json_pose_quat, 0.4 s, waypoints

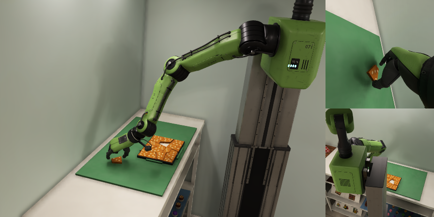R 12 -677 886, -45 -20 -87, 36 -93 3, 37, tips 15 11 124, 15 83 126, 6 43 74, -10 40 66. Base. Camera 1260 -472 1618, -93 -1 -36, -4 100 7
{"arm": {"position": [0.012, -0.677, 0.886], "rotation": [0.060, 0.951, 0.175, -0.248], "gripper": 0.037, "thumb": [0.015, 0.011, 0.124], "index": [0.015, 0.083, 0.126], "middle": [0.006, 0.043, 0.074], "ring": [-0.010, 0.040, 0.066]}, "base": [0.000, 0.000, 0.000]}

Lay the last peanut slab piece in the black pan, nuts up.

{"arm": {"position": [0.013, -0.676, 0.872], "rotation": [0.052, 0.951, 0.172, -0.250], "gripper": 0.034, "thumb": [0.015, 0.015, 0.124], "index": [0.015, 0.079, 0.126], "middle": [0.005, 0.043, 0.074]}}
